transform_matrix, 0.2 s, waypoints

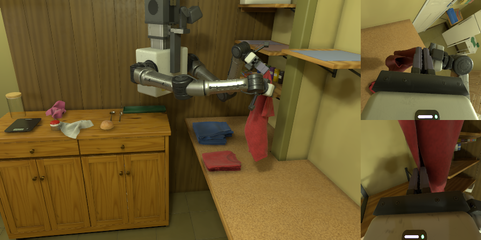R 711 4 516, 4 91 -42, -100 4 0, 3. L 668 26 614, 88 -11 -47, 9 -92 38, 2. Base. Camera 1181 -1232 891, -59 71 -39, 76 65 2
right matrix: -0.016 -0.999 0.035 0.711 -0.418 0.039 0.908 0.004 -0.908 0.000 -0.418 0.516; gripper: 0.003
left matrix: 0.471 0.085 0.878 0.668 0.374 -0.921 -0.111 0.026 0.799 0.380 -0.466 0.614; gripper: 0.002
base: 0.000 0.000 0.000

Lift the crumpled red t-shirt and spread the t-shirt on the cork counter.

right matrix: -0.016 -0.999 0.038 0.711 -0.417 0.041 0.908 0.004 -0.909 -0.001 -0.418 0.516; gripper: 0.002
left matrix: 0.470 0.084 0.878 0.668 0.373 -0.921 -0.112 0.026 0.800 0.380 -0.465 0.614; gripper: 0.001
